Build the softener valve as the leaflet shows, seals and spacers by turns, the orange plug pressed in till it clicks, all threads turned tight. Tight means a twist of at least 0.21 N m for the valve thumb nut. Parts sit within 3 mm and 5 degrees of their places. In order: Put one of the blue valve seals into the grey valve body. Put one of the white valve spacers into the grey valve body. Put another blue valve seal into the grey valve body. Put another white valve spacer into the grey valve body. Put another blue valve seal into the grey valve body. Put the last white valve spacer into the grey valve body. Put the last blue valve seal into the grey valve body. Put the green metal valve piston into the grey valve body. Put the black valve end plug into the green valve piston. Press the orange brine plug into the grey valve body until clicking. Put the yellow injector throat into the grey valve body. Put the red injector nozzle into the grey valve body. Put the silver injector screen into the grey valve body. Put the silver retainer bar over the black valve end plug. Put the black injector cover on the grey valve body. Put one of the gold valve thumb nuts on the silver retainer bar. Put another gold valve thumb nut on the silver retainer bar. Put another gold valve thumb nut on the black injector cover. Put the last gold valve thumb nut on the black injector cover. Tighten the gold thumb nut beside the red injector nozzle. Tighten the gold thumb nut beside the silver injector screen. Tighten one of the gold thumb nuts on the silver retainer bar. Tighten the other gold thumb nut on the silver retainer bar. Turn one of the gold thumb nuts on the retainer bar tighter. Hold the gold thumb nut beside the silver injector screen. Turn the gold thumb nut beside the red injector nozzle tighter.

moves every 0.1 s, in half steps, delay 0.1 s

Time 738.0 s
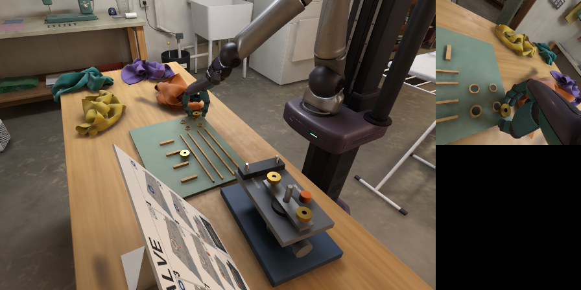C536 R485615451500600500402500520033t515523625i524571625m507571625r490540566l478539559e577503446

hold
Rt500507500i500495500m500495500
hold
Rt500507500i500495500m500495500
Rt500503500i500497500m500495500
Rt500500499i500499500m500495500
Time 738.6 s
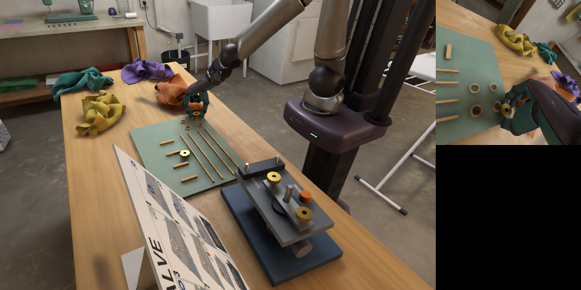C536 R485616451500600500402500520024t515528625i524567626m507567625r490540566l478539559e577503446

Rt501505498i499497499m500499499
Rt501510498i499496499m500498499r500500499l501500499
Rt501514497i499495499m499497498r500500497l501500497
Rt501512497
Ri499493498m500495498r500500497
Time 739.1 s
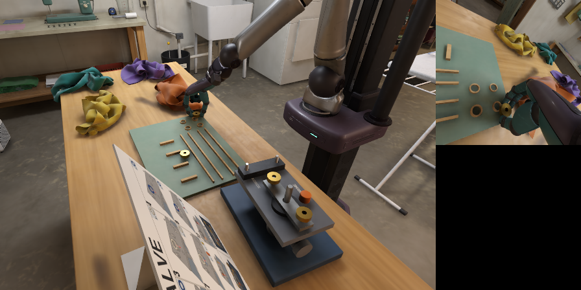C536 R485616451500600500402500520021t515530624i524566626m506565626r490540564l479539557e577503446

Rr500500497l501500498
Rl501501498
Rt501511497r500500497l500500498
Rt501512497l500500498
R502496501r500501497l500500498
R505482494l500501498
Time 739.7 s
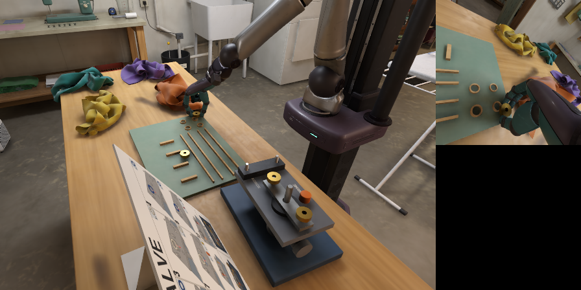C536 R485616451500600500402500520021t515530624i524566626m507565625r490540560l479540554e577503446

R510464480
R520454447500496500500r500501498l500501499
R531452417
R537456396500494500500
R542460387500494500500r499502499l500501499
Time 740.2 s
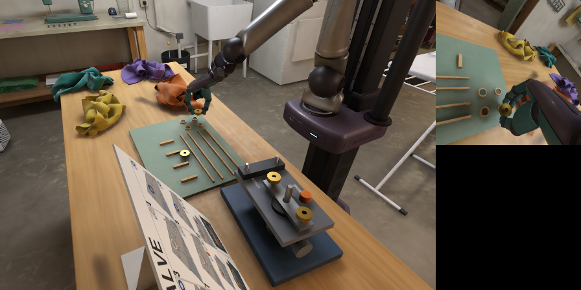C536 R488609443500600500402500519021t514530624i524566626m507565625r490542556l478541551e584502447

R543464385500494500500
R544464383500494500500
R544466383
R544464383500494500500
R544464383501494498500
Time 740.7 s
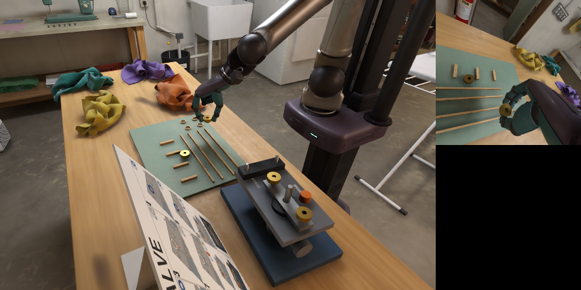C536 R497601417499600500401499515021t514530624i524566626m507565625r490543556l478542551e592501448

R544464383501494498500
R544466383498494499500
R544466383498494499500
R544464383498494499500
R544464383500494500500
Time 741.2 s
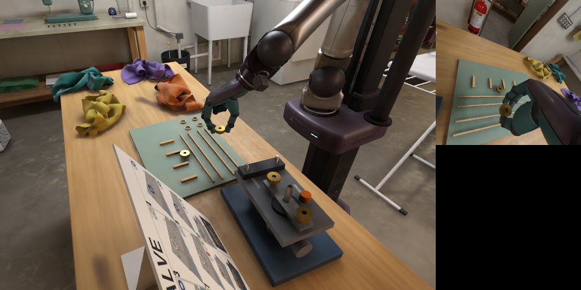C536 R506594394500600500401499511021t514530624i524566626m507565625r490543556l478542551e594501444

R544464383500494500500e508514448
R542466387500494500500e508516444
R539468396498494499500
R535476410498494499500
R526488430
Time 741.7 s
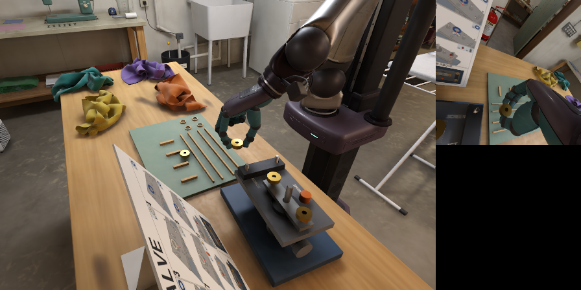C536 R516585365500600500400500506021t514530624i524566626m507565625r490543556l478542551e595504433

R519500449500496500500
R512502472
R505502489
hold
R501498503
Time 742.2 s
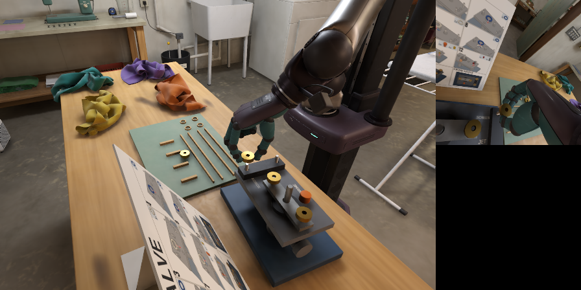C536 R520585353500600500400500504021t514530624i524566626m507565625r490543556l478542551e595507426

hold
hold
hold
hold
R500496504
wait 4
R503504504497500501500
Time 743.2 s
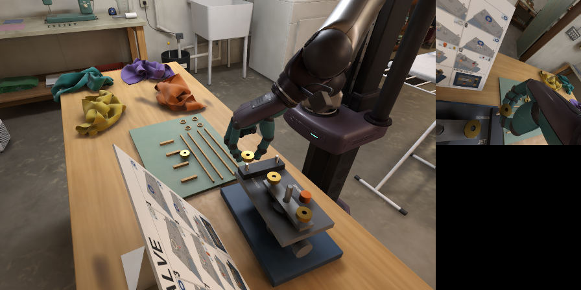C536 R520584354500600500400500504021t514530624i524566626m507565625r490543556l478542551e595507427

R503510504495500502500
R503514504
R501516503
R501520503499500502500
R501520503
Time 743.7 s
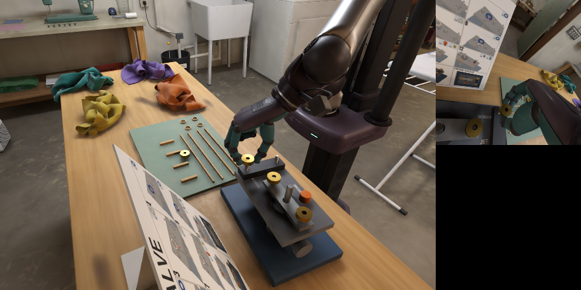C536 R520587354499600498400499504021t514530624i524566626m507565625r490543556l478542551e595507427

hold
hold
R501500503
hold
Rm499494498
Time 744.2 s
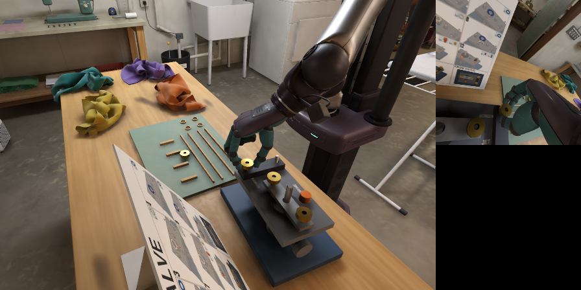C536 R520590354498600498400498504021t514530624i524566626m506565625r490543556l478542551e596507426

Rt501509498i500495499m499496498
Rt500503500i500498500m500499500
Rt500499500i500501500m501501500
Rt500497500i499503500m501503500
Rt500497500i500504500m500504500
hold
Rt500498500i500500499m500501500r500498502l500499502
Rt501498500i500499500r500499504l500499503
Ri500499500r500498507l501498506
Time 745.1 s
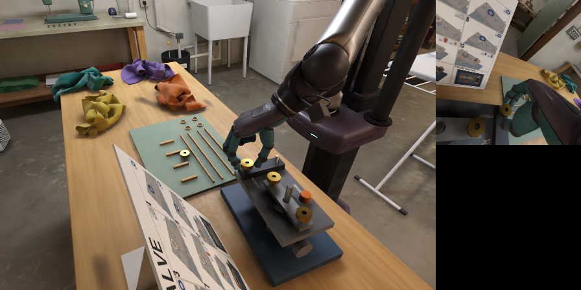C536 R520590354498600498400498503029t514526625i524570626m507570626r490543556l478542551e596507426

Rl501499503
Rr500500504
Rr500500502l500500502
Rr500500502
Rr500500502
R501494503r500500502l500500502
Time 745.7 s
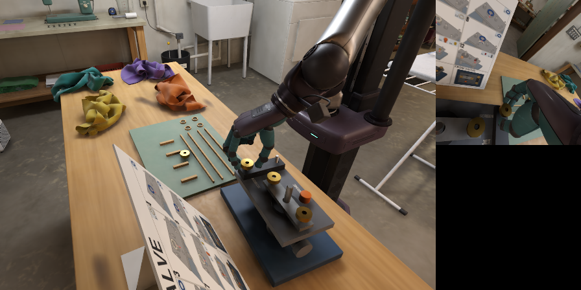C536 R520590354498600498400498504030t515525625i524569626m507569625r490541564l478540557e596507426

R497470505r500499501
R491448513500494500500l501500501
R467454539500472500500
R441484564500448500500l501499501
R423518582501432498500
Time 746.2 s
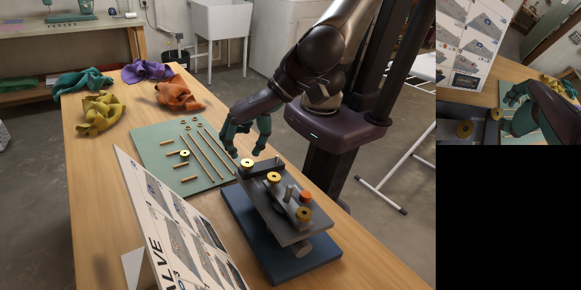C536 R518584356499600498400498498030t515525625i524569626m507569625r490540566l479540559e595505430

R422540584502428501500
R427548577501434503500
R435546570499440502500
R438542565499444502500
R439542563500446500500
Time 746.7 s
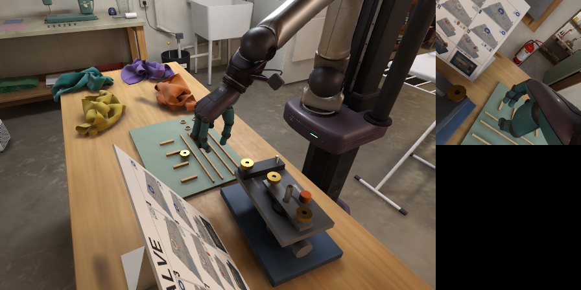C536 R501592374500600499416500446030t515525625i524569626m507569625r490540566l479539560e586502442

R441542564500446500500
R441542562500444500500
R438544565499438502500
R438546565499430502500
R447546556499430502500
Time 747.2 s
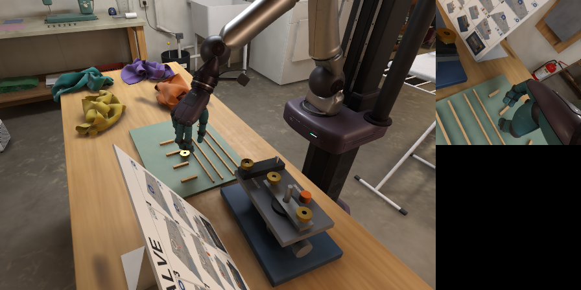C536 R487602387500600500447500415030t515525625i524569626m507569625r490540566l479539560e568505450

R462542544499438502500
R480528526499458502500
hold
R498502504500494500500
hold
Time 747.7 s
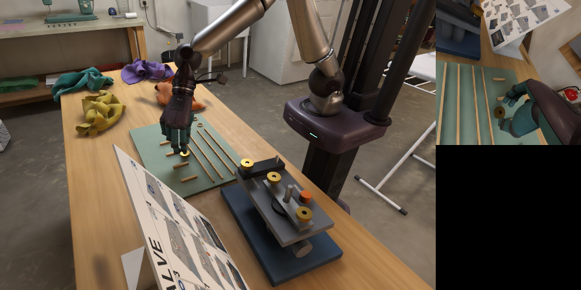C536 R480609394499600500479500402030t515525625i524569626m507569625r490540566l479539560e551513457

hold
hold
hold
R503500499
hold
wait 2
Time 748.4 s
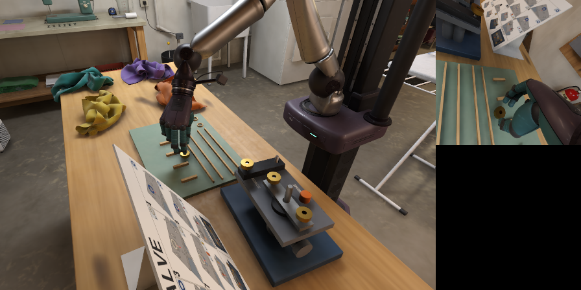C536 R480609394500600500479500402030t515525625i524569626m507569625r490540566l479539560e551513456

hold
R502512501
R500526500
R500534500
R499530502
R501518503
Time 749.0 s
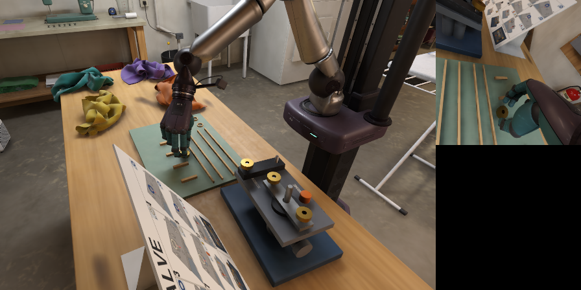C536 R480612394500600500479500402030t515525625i524569626m507569625r490540566l479539560e549514456

hold
R502500501
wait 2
Rt500506500i500494500m500495500
hold
Rt500506500i500494500m500495500
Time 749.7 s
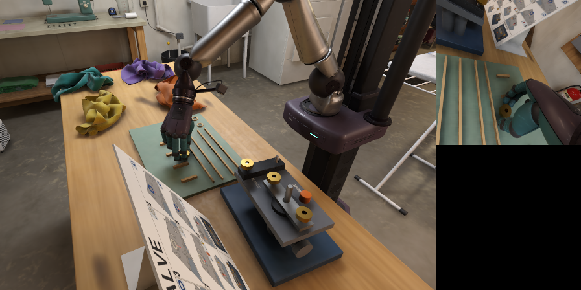C536 R480615394500600500479500402028t515526625i524568626m507568625r490540566l479539560e548515456

Rt500501500i500499500
Rt500506498i499496499m499498499l500500499
Rt501511497i499494498m499496498r500501498l500500498
Rt501514496i499493498m499495498r500500497l501500497
Ri499493498m500495498r500500497
Ri499492498m500494498r500500497l501501497
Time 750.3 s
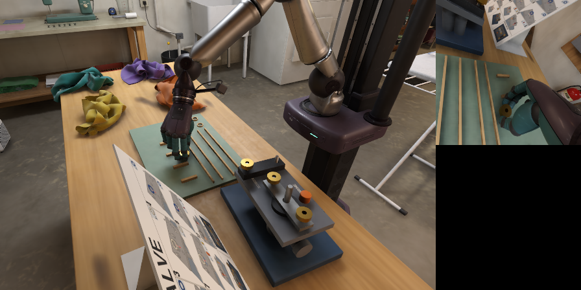C536 R480615394500600500479500402021t515529625i524565626m506565625r490540564l479539558e548515456

Rr500500497
Rr500500497l500500498
Rr500500497l500500498
hold
Rm500495498r500501497l500501498
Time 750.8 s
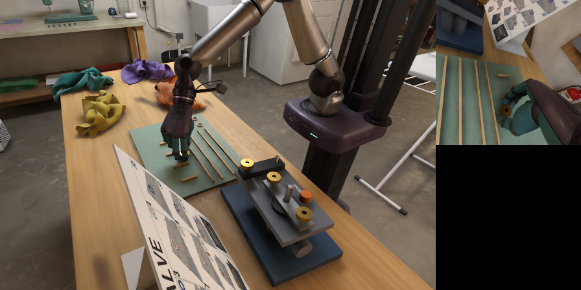C536 R480615394500600500479500402020t515529624i525564626m506564625r490540559l479540554e548515456

R505488498
R512470495
R533452483r500501499l500501499
R559444467
R584442453
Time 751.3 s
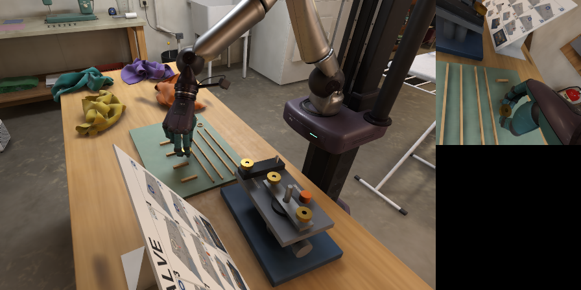C536 R484610392500600500479500402020t515529624i525564626m506564625r490541557l478541552e551513456

R597444446r499501499l500501499
R602446444
R603446442
R605446443
R606446442
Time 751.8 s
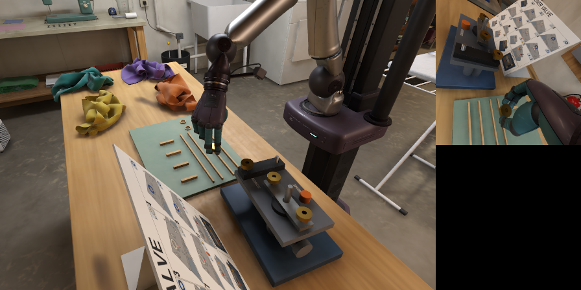C536 R505598380499600500479500402020t515529624i525564626m506564625r489542556l478542551e568505454

R605448443
R603448442
R597450446
R590456451
R574468459
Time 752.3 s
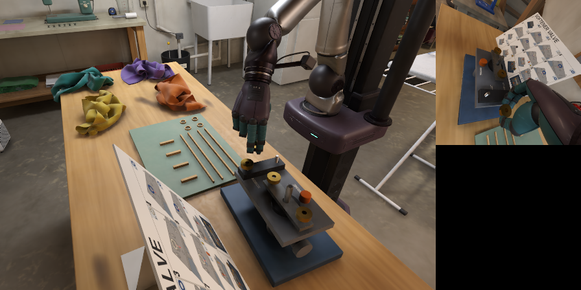C536 R528587367499600500479500402020t515529624i525564626m506564625r489542556l478542551e583501455

R557484471
R537496481
R520500492
hold
hold
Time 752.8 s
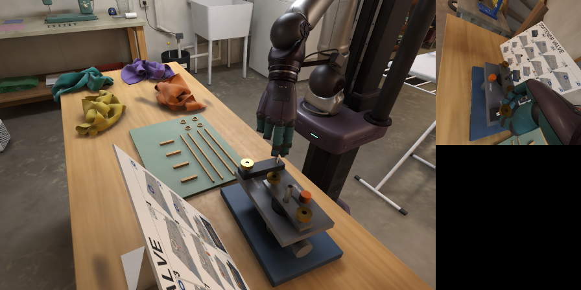C536 R538584361500600500479500402020t515529624i525564626m506564625r489542556l478542551e588500456

hold
hold
hold
R498498504
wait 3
R500504504497500496500
R498510504496500496500
R498514504
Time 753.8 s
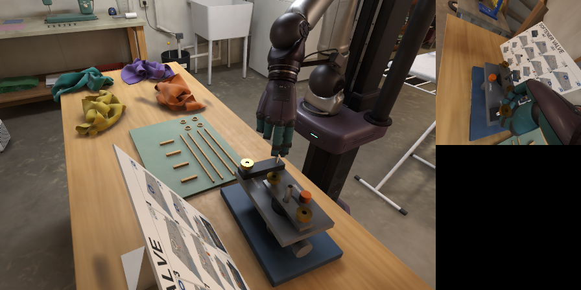C536 R538584361500600500479500402020t515529624i525564626m506564625r489542556l478542551e588500456

R499516502
R501518503
R501520503
hold
R501506503
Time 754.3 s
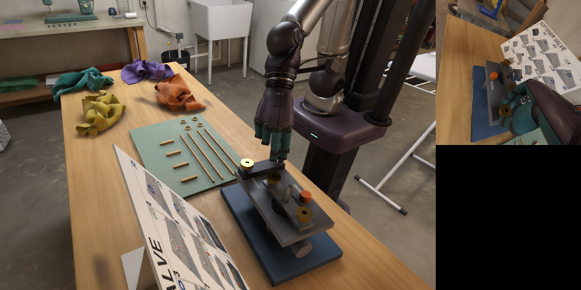C536 R537588361502600498479499402020t515529624i525564626m506564625r489542556l478542551e586501455

hold
Ri498491497r500501500
hold
Rt501509498i498494498m500496499
Rt500503500i500498500m500499500
Rt500499500i501501500m500501500r500499500
Rt500497500i501503500m500503500
Rt500496500i500504500m500504500
hold
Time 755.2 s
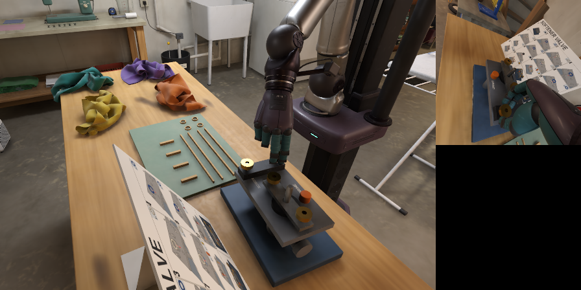C536 R537589361502600498479499402024t515527625i525566626m506566625r490542556l478542551e585501455

Rt500499500i499502500r500499502l500499501
Rr500499506l501498505
Rr500499506l500498504
Rr500499503l501498504
Ri500499500r500500502l501498503
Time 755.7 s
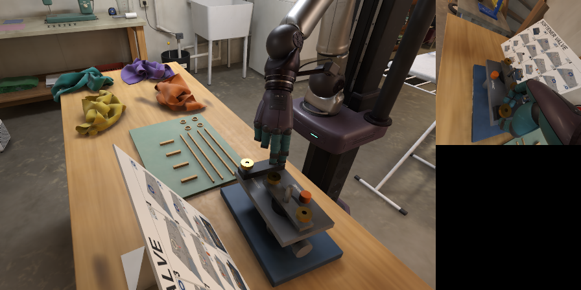C536 R537589361502600498479499402030t515525625i524569626m506569626r490541560l478540554e585501455

Rr500501503l501499503
Rr500501503
Rr500500502
Rl500500501
Rr500499501
R501498503t500496500i500505500m500504500
R501490503498496499500t500484500i500517500m500516500l500501501
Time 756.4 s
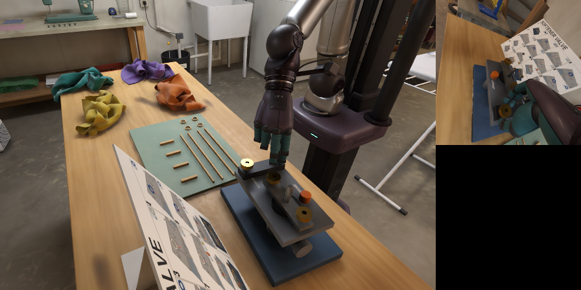C536 R537589361502600498479499402029t515525625i524568626m506569626r490541565l479538559e585501455

R502482501496492498500t500472500i500528500m500525500
R500476500496490500500t501470499i500530499m500530500
R500476500494488499500t501478498m500522499
R500478500494486499500i500509498
R501478498494484499500t500496499
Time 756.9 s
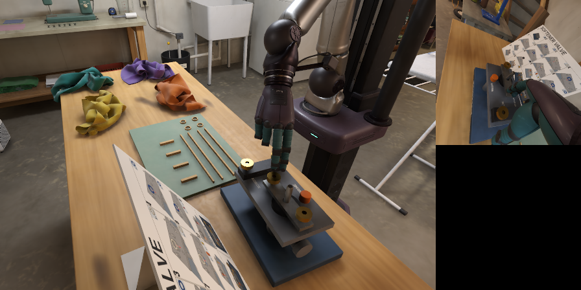C536 R537586361502600496485496401096t515492624i524603625m506602626r490540566l478539560e586501455

R501480494491482500500
R500482491489478499500
R500484491487476498500
R500484491487474498500
R501486489487474500500
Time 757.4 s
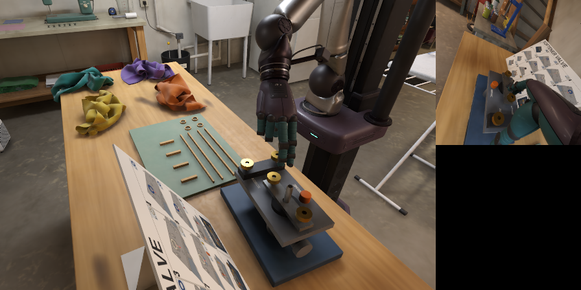C536 R538582359504599491498491400096t515488623i524605624m506606625r490540566l478539560e583501455

R502490487488474501500
R500492487489474499500
R500494487489474499500
R499494488487474498500
R501496489487476498500
